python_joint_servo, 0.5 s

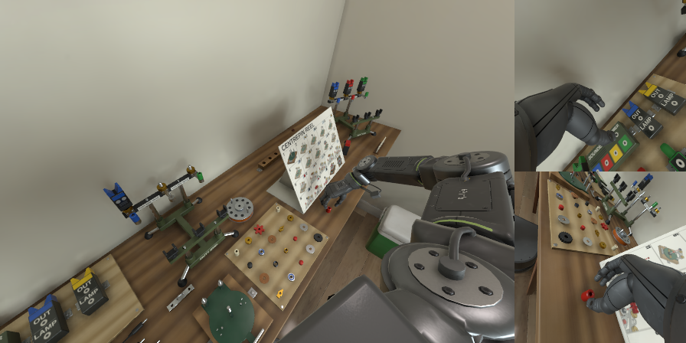R joints 65 81 -108 66 152 -57 -113, 373 -524 867, 0 0 -100, 44 90 0, 30, tips 12 18 105, 20 61 105, 5 61 106, -8 34 56, -18 33 50. L joints 109 94 -116 122 60 -57 46, 444 408 1042, -1 0 -100, -99 -15 1, 44, tips 12 -11 105, 20 -67 105, 6 -68 105, -8 -34 55, -18 -33 50. Torso joints 801. Base. Head -30 43. Camera 124 -42 1477, 63 -37 -68, -51 -86 0
right.servo_j([1.143, 1.419, -1.878, 1.149, 2.661, -0.987, -1.971])
right.gripper.move(0.030)
right.move_thumb(0.012, 0.018, 0.105)
right.move_index(0.020, 0.061, 0.105)
right.move_middle(0.005, 0.061, 0.106)
right.move_ring(-0.008, 0.034, 0.056)
right.move_little(-0.018, 0.033, 0.050)
left.servo_j([1.897, 1.642, -2.022, 2.128, 1.040, -0.993, 0.797])
left.gripper.move(0.044)
left.move_thumb(0.012, -0.011, 0.105)
left.move_index(0.020, -0.067, 0.105)
left.move_middle(0.006, -0.068, 0.105)
left.move_ring(-0.008, -0.034, 0.055)
left.move_little(-0.018, -0.033, 0.050)
torso.move(0.801)
base.move(0.000, 0.000, 0.000)
head.move(-0.531, 0.752)

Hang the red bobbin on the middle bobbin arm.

right.servo_j([1.069, 1.348, -1.875, 1.049, 2.738, -0.993, -2.052])
right.move_thumb(0.013, 0.018, 0.105)
right.move_middle(0.005, 0.060, 0.106)
right.move_ring(-0.009, 0.034, 0.055)
right.move_little(-0.017, 0.032, 0.051)
head.move(-0.530, 0.752)
